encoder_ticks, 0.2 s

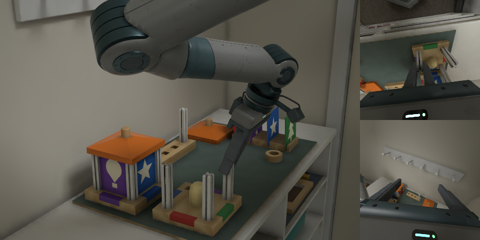R joints 68 25 -33 140 -122 100 43, 551 -36 623, 65 57 -50, 66 -75 0, 128. L joints 59 43 -109 132 26 -90 123, 420 225 114, 34 15 -93, -39 92 1, 17. Torso joints 875. Camera -307 895 577, 76 -56 -34, -60 -80 -1
2817,2332,1675,3638,658,3188,2541,128,2715,2539,805,3549,2345,1022,3443,17,875

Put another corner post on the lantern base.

2817,2332,1675,3638,658,3189,2541,128,2715,2540,805,3549,2346,1023,3443,42,875
